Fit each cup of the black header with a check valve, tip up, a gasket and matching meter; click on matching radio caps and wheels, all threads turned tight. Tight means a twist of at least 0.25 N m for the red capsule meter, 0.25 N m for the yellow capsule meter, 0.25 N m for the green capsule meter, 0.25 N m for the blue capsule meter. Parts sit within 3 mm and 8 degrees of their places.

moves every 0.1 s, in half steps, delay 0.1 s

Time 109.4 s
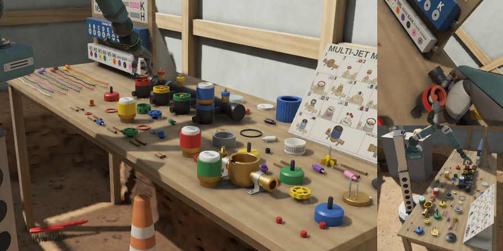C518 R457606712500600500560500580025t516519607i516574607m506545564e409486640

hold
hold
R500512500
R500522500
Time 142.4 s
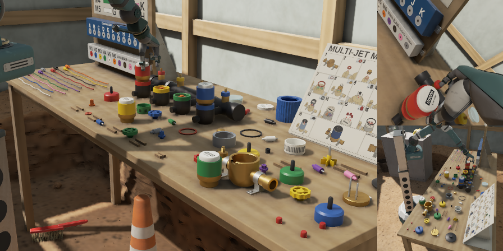C518 R464595713500600500561500579049t509502624i515588626m506544574e409482637

R471498538500492500500t509507501
R487498547t506509501
R494498544501496502500t503510501
R481500504t499511500
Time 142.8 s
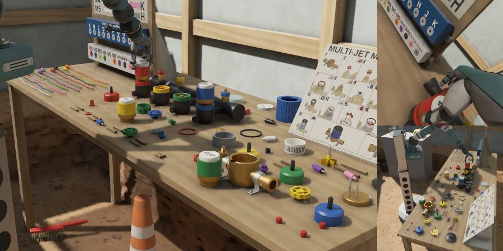C518 R457595719500600500557500582051t520500624i515588626m506544574e406483640

R461500459t497510500
R447498430t496504500
R452498431t496497500
R486502463t497495500
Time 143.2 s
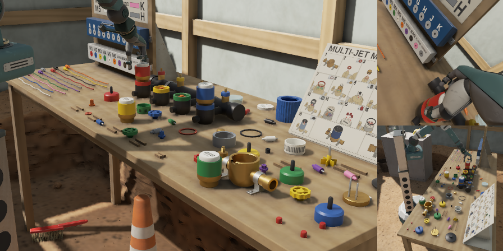C518 R451595714500600501556500583040t518511624i515588626m506544574e404478638

R522502496498502501500t498495500
R544502503498506501500i499497500
R552502490500510500500
R548502470500510500500i498497500
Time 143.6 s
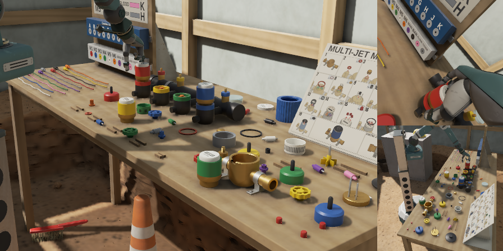C518 R451595711500600500557500582046t515506624i517591625m506544574e404477636

R536502457500510500500i498494500
R520502449498508501500i498492500
R507502455498506501500i499490501
R520500493i500490501
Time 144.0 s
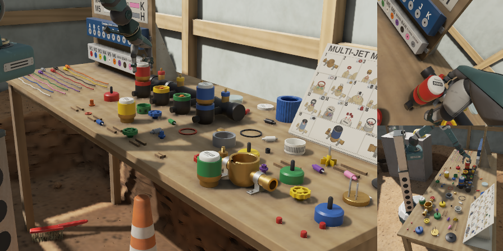C518 R458595705501600501562499579048t515506624i514594625m506544574e407476634

R541500540500502500500i501492501
R555502569500500500500i501497500
R548502569i501503500
R514500537500498500500i501504500
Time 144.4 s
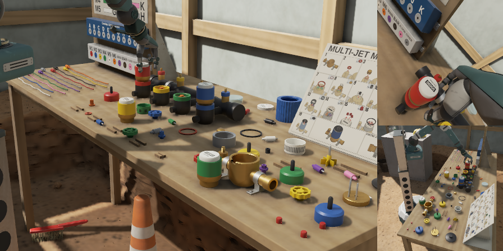C518 R465596709500600500564500577043t515506624i514584626m506544574e410481636

R477498506502496499500i501504500
R457498499502494499500t505504501
R451498508502494499500t508504501
R459500525500492500500t510505501
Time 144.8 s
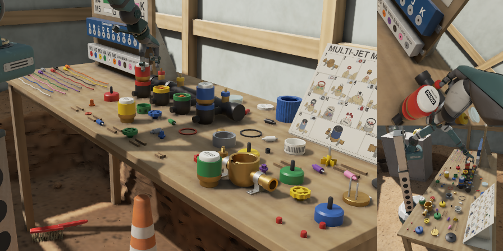C518 R464596713500600500561500579049t509502624i515588625m506544574e409482638

R469500539500492500500t509507501
R481500556500492500500t507509501
R490500564501494502500t503511500
R495500548t500510500
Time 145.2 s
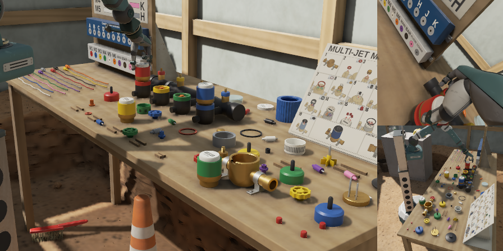C518 R457596718500600500557500582051t518500624i515588625m506544574e406484641

R498500518502498499500t498505500
Rt496498500
Rt496496500
R496500495t497496500
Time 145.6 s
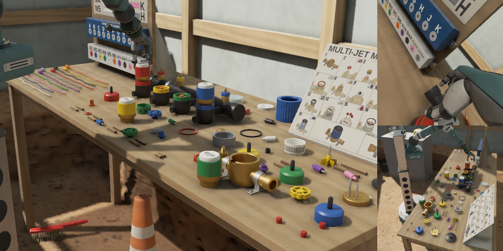C518 R456596726500600500555500584041t518510624i515588625m506544574e406487643

R481500464
R466498429500502500500
R453498415
R456500426
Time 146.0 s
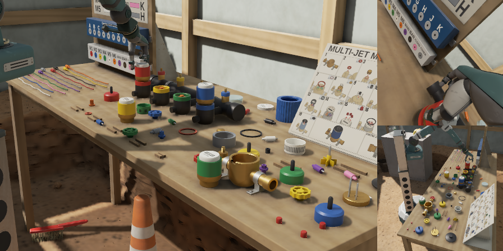C518 R454596721501600500555499583045t515506624i515588625m506544574e405481640

R487502462498502501500
R524502495498504501500
R546502502498508501500
R552502490498510501500
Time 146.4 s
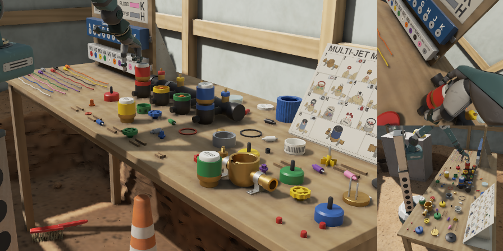C518 R449596710501600500556499583045t515506624i517589626m506544574e403476637

R551500471500510500500i497498500
R542500455500510500500
R527500438500512500500i497492500
R517500438498510501500i498491500
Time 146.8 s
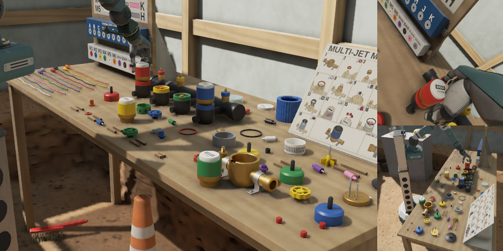C518 R458596706501600500561499579048t515506624i516594625m506544574e407477635

R518502484i499491500
R525502538499496498500i500498500
R518504556495486494500i501502501
R500502542492476489500
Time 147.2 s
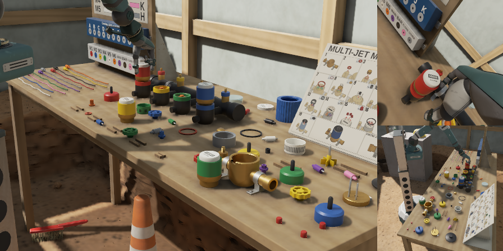C518 R462596703500600500564500577044t515506624i514585625m506544574e409477633

R481498528492470486500i501502500
R473498524491470484500
R474500519491470484500
R479500512492474486500
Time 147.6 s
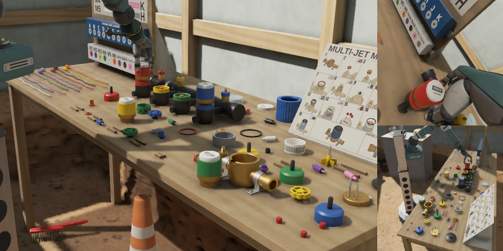C518 R460596710510599495548500588045t515506624i515588625m506544574e407480637

R489500505496484491500
R495500504
hold
hold
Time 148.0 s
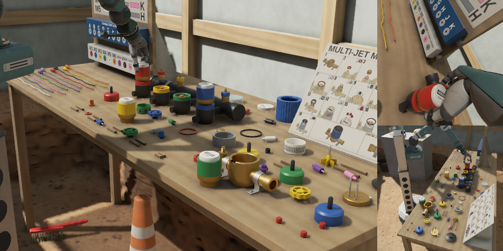C518 R458596711518598493536500593045t515506624i515588625m506544574e406480638

Rt500504500i500494500
hold
Rt500504500i500494500
Rt500504500i500495500
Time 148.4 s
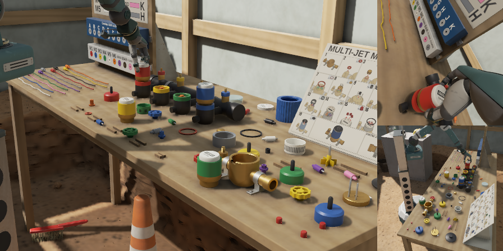C518 R457596712518598493537500593039t515509624i515582625m506544574e406480638

Rt500504500i500495500
Ri501500500
Rt500499500i500499500
Rt501513499i502486499m500500498
Rt502527495i503472494m500500497
Rt503536491i504463489m500500497
Rm500500497
R500500500502506503500t503537490i504463489m500500497
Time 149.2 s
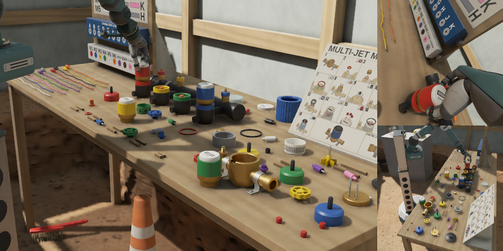C518 R457596712518598493537500593033t515513624i515579625m506544571e406480638

R502498499503512508500m500500497
R503498498505516511500m500500497
R503500498505518511500
R503500498505518511500t506537490m500500497
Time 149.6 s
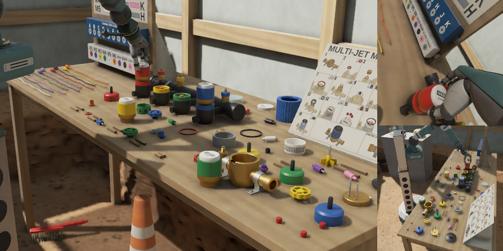C518 R457596712513599494543500590033t513514624i517579625m506544568e406480638

R503500498505518511500
R503500498505518511500t509537490m500500497
R505500496505518511500
R505500496507518510500
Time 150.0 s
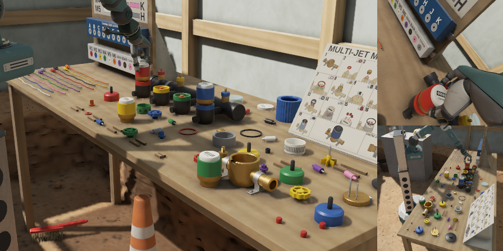C518 R457596712505600498553500585032t510514624i518579625m506544565e406480637

R505500496507518510500t512537490m500501499
R505500496506514508500
R503500498504510505500
R503500498502506503500t514537490i501463488
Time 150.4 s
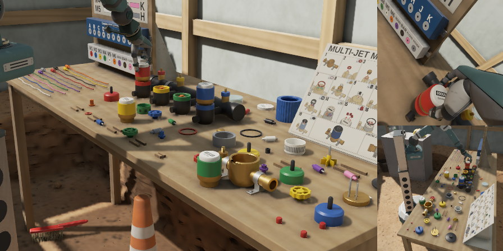C518 R457596712498600502563499578033t509514624i518579626m506545563e407480637

R503500498502506503500t515537490
R505500496504508505500
R506500495504508505500t516538489i504464489
R505500494504508505500
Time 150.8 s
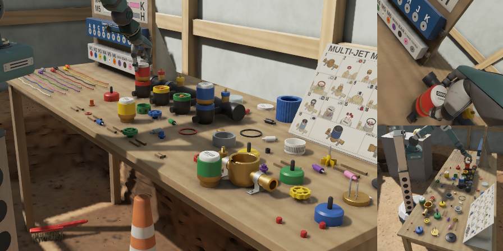C518 R457596712496600504565500576033t509514624i514579625m506545563e407480637

R505500494504508505500
R500500500499498498500
Rt517538490i506464490
hold
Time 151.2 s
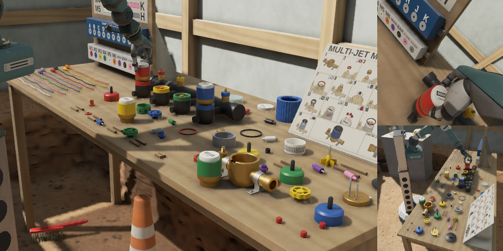C518 R457596712496600504566500576033t510514624i513579625m506545563e407480637

hold
R500500500
R498500501t511526495i502476495
R498498501t502506500i500494500
R498494501500500500500t500498500i500501500
R498484501498494497500t501496500i501503500
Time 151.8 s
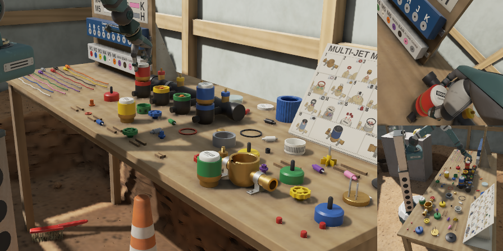C518 R457596712496600503565500576034t511513624i514579625m506545563e407480637

R500470500495490494500t502492500i501506500m500500501
R502446496496492495500t503490500i500512500m500499505
R501430487t503494500i500507500m500498507
R497418462500502500500t502499500i500502500m500499507
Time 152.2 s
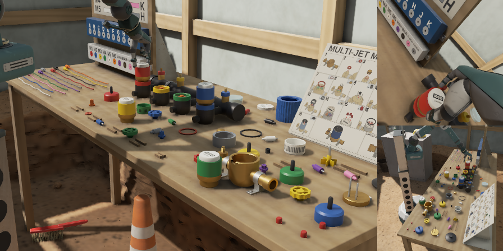C518 R457590712499600501560500580045t512505624i515586626m506544564e405476635

R495428432500506500500t502502500m500500506
R492466404500510500500
R492506390500512500500m500500503
R493532384498514501500
